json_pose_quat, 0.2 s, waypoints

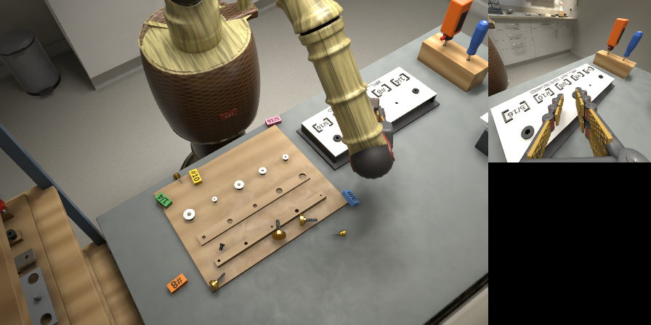R 523 281 97, -65 57 -50, 59 79 14, 26. Base. Camera 1026 -256 891, -55 19 -81, 45 89 -9
{"arm": {"position": [0.523, 0.281, 0.097], "rotation": [0.451, -0.239, -0.832, -0.216], "gripper": 0.026}, "base": [0.000, 0.000, 0.000]}

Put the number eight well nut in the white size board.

{"arm": {"position": [0.534, 0.221, 0.095], "rotation": [0.403, -0.201, -0.874, -0.185]}}
